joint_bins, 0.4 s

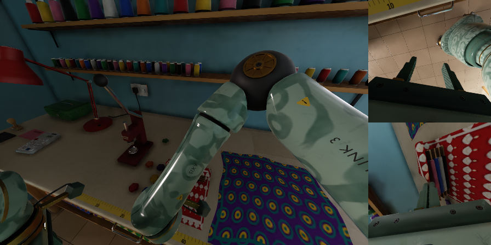R joints 133 -7 -128 122 -151 116 30, 488 -79 220, 74 -42 -53, -45 27 -85, 2. L joints 99 65 -85 144 129 -113 60, 343 238 199, -7 0 -100, -82 -57 6, 59. Torso joints 197. Base. Head -12 32. Camera 219 -19 592, 83 -18 -53, -21 -98 0

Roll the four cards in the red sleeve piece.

125 125 126 127 127 129 130 0 128 128 128 128 128 128 128 138 128 128 128 128 128 128
